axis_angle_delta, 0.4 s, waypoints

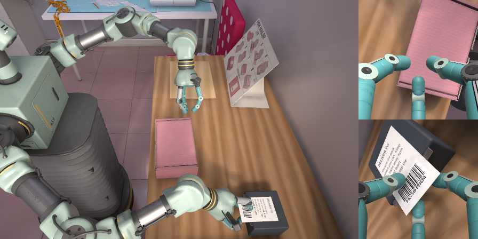R 760 -354 862, 75 2 -66, -66 -1 -75, 37, tips 0 -27 147, 23 13 146, -23 13 146. L 609 -5 973, 4 -50 -86, -65 -67 35, 24, tips 0 20 146, 17 -10 146, -17 -10 147. Base. Camera 542 -604 1586, 4 66 -75, 100 -4 1

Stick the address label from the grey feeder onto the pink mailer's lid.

right position: 0.2 0.0 0.0; rotation: -0.04 -0.97 -0.23 0.1; gripper: 2.9; thumb: 0.0 0.5 0.0; index: -0.4 -0.2 0.0; middle: 0.4 -0.3 0.0
left position: 0.0 0.0 0.0; rotation: 0.35 -0.92 -0.19 0.1; gripper: 2.5; thumb: 0.0 -0.1 0.0; index: 0.0 0.0 0.0; middle: 0.0 0.0 0.0
base: 0.0 0.0 0.0
